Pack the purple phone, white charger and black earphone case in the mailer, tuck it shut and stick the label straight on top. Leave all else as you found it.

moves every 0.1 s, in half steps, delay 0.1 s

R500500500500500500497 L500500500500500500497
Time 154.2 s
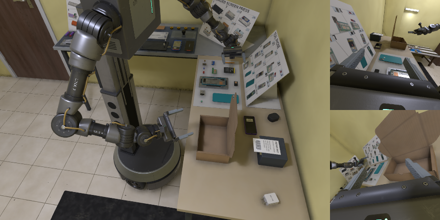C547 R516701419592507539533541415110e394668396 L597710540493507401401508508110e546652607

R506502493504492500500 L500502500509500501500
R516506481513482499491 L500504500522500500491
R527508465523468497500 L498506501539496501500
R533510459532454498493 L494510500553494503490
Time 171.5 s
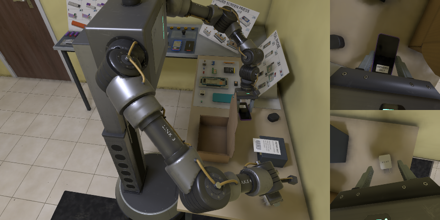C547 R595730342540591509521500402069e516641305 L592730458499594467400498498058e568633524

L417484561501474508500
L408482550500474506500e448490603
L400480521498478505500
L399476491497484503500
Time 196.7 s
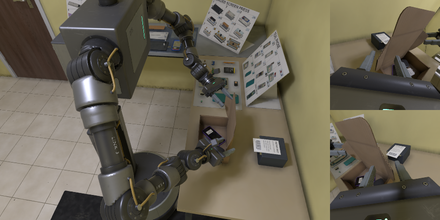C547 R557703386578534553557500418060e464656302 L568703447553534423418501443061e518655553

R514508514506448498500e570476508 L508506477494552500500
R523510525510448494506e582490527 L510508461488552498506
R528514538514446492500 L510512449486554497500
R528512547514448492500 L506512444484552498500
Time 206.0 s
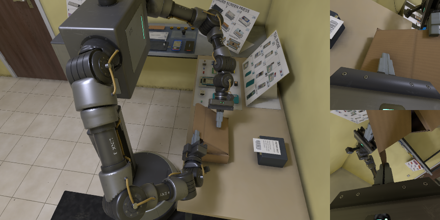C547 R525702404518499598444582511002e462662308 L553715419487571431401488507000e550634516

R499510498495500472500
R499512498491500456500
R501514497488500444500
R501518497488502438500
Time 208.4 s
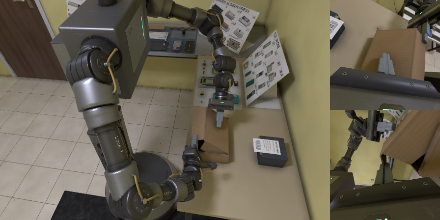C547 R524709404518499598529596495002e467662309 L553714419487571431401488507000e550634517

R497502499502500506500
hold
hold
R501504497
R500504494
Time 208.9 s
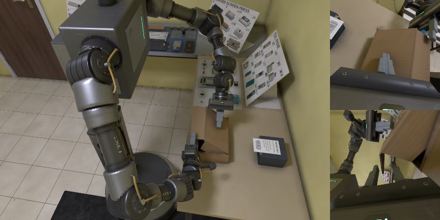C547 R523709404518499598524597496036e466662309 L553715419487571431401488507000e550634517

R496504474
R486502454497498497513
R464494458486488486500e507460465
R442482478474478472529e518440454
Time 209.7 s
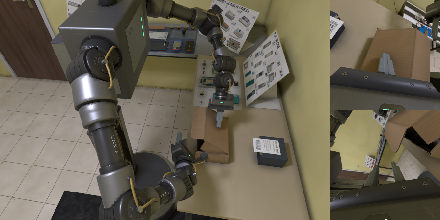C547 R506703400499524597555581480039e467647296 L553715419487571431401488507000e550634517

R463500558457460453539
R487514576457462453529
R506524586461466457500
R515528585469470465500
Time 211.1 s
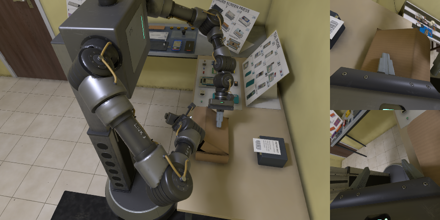C547 R503707429487565575591537483090e494650314 L553715419487571431401488506000e550634517

hold
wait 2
R516500491501498508500 L497506499
R532502487503498512500e547486531 L495510498500498500500
R532518489501498504500
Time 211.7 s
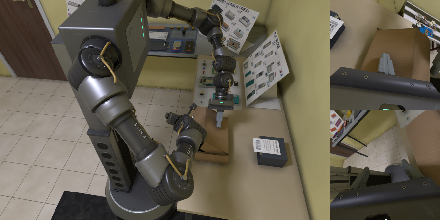C547 R505707429485564575590540484090e495650314 L553715419487571431401488506000e550634517

R521536494498500490500
R519544494496500478500
R520544492497500475500
R525542492497500475500
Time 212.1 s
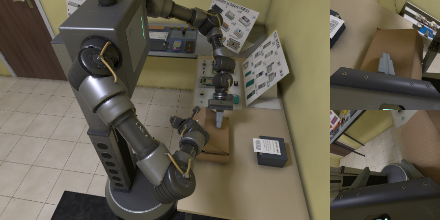C547 R509713428489566574593533484089e496650316 L553715419488571430401489505000e549635517

R529538493494502474500
R533532491494502474500
R535526490496500474500 L495508498
R535522490496500474500 L493512499
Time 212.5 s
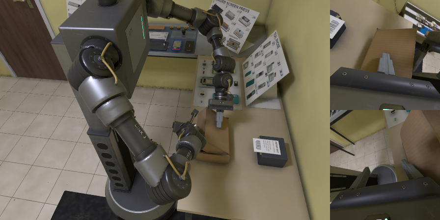C547 R514720427500569572597517483089e494653316 L553715419488571430401489505000e549635517

R531518492496502474500 L491516499
R519514494496502474500 L489518500
R509514496495500476500 L489520500
R503510497496500480500 L489524500
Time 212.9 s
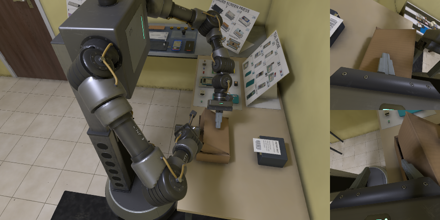C547 R518723426513570570598500482089e491655316 L552716419488570430401489505000e549636517

R499508498498500484500 L487530501e493506520
R499506496499502486500 L486532501
R497506497497502486500 L487528501
R497506497 L486530501
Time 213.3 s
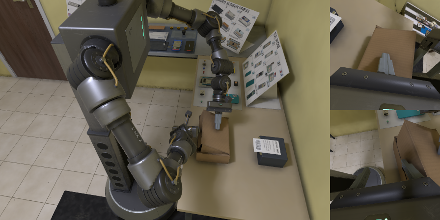C547 R518725426520570569598489482089e487658316 L552719419489570429401489505000e549637517

hold
L486528503
hold
hold
R502502495501498502500 L488522503
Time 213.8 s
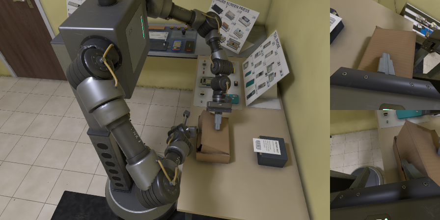C547 R517725427522570568597486482090e486659316 L552719419489569428401489505000e548638517

L490518502508500503500
R504502494501498504500 L492514501
R506500493501500504500 L491510499
R509500494502500506500 L493510499503502501500
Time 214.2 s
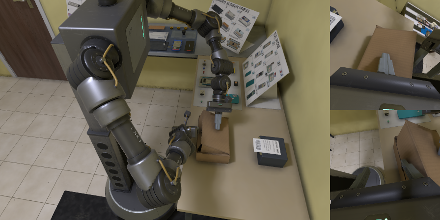C547 R517725426519570569598488484089e487658316 L552719419489570430401488504000e549637517

R510500494500502506500
R510500494500502506500
R512500493500502506500
L493514499
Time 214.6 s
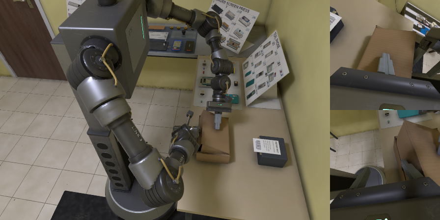C547 R518724426516570569599493484088e489657316 L551718419489570429401488504000e549637517

hold
hold
hold
R506502498
hold
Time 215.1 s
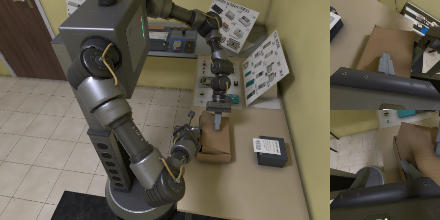C547 R519724426515570569599495484089e489656316 L551719419489570430401488504000e549637517

hold
R505502496501500497500 L500514500503500501500
R502504495500498496500 L502518499
R500506496499498492500 L500520500503500501500
R499506496498500490500 L496520500
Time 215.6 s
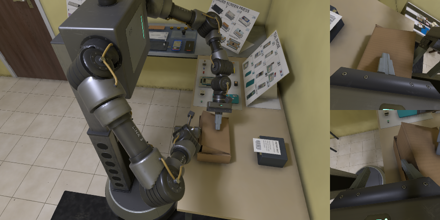C547 R518724426515570569599494485089e489656316 L552719419489570430401488504000e549637516

R497506497498500490500 L493518499
R497506497498500490500 L493516499
R497506499
hold
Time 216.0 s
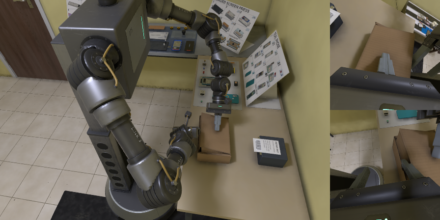C547 R518725425520570568598487485090e487657315 L551721419489571430401488504000e548638516

hold
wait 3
R497504499
hold
R497504499
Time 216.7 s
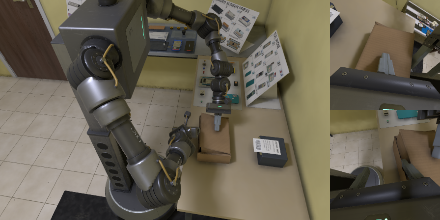C547 R518725426521570568598486485090e486658315 L551722419489571430401488504000e548639516

hold
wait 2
R476498499 L497514497499506492500
R456488498503504501489 L494520496499512486500
R462466476511522511500 L491524495500516483500
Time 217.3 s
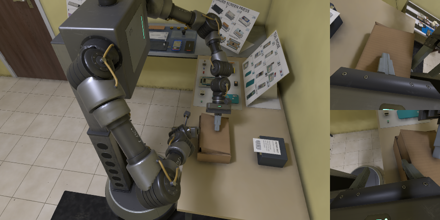C547 R516725426521570569598486485090e486658315 L552722419489570430401490505000e548639516

R491444450522542523475 L491522495499516486500
R522438431530556533500 L494522496498510490500
R548444427536560535483 L497518497
R570452429538562536500e489472472 L499516496
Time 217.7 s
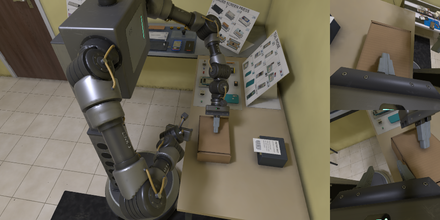C547 R513714418529564571591503460065e475654305 L550726419490570430401500514000e547640515

R581462433539560538485e500480485 L499516498
R592476439540558536500e506496498
R602488442544558534491e508510510 L499512498
R608502446549556532500e512524523 L499492498
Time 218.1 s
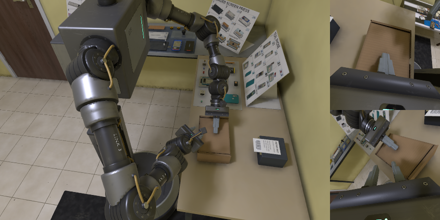C547 R529705405544555571561539432037e470648298 L550726419490570429401501515000e547641515

R610512452553554530500e516538535 L503470503504500500510
R611524460557552529500e521550548 L512456523502500499500
R605532466559548528500 L518460549501500497517
R604540474561542527500 L521470569
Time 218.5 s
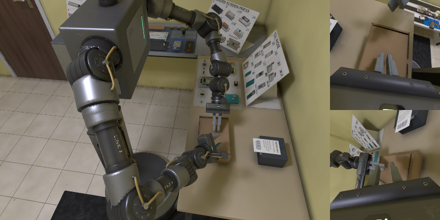C547 R552707395560540569522575437028e470653302 L551721421490571430401501514010e549637518

R603548478563536529500 L523478573499502496506
R601556483565532532500 L522486565
R597558485564528535500 L518492551
R580552490553520530500 L510496526500500500500
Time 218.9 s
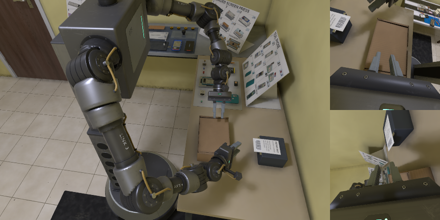C547 R573715390571524566491596474028e475665316 L556716436492571430401503515026e548631531

R560540493540514525500
R533524497521508515500
hold
hold
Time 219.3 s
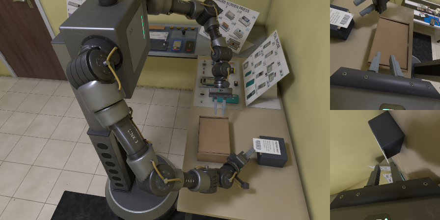C547 R586723389574518564472596506028e483671330 L557715440492571430401503515026e547629534

R501504497500500500500
R501504497 L499502498
hold
hold
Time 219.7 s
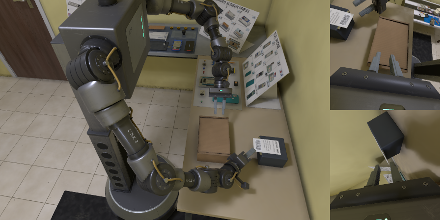C547 R586723389574518564471596506028e483671330 L557715439492571430401503515026e547629534

hold
R501504497
R503504497
hold
hold
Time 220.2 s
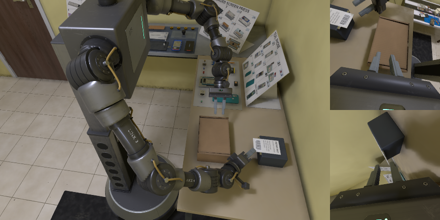C547 R586723389574518564471596506028e483671331 L557715440492571430401503515026e547629534

hold
R516506513
R531510529
R541514537
